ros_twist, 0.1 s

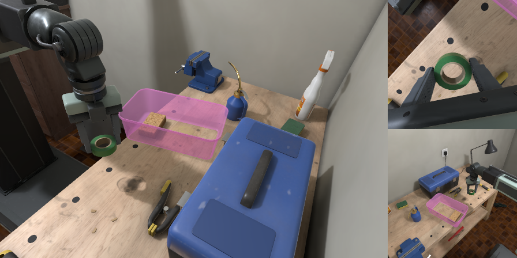R 657 -46 140, 0 -1 -100, 52 86 -1, 61. Camera 1036 -319 564, -32 69 -65, 87 48 8

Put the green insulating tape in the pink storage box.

twist: {linear: {x: 0.050, y: 0.254, z: 0.001}, angular: {x: 0.03, y: 0.00, z: 0.22}}
gripper: {position: 0.051}
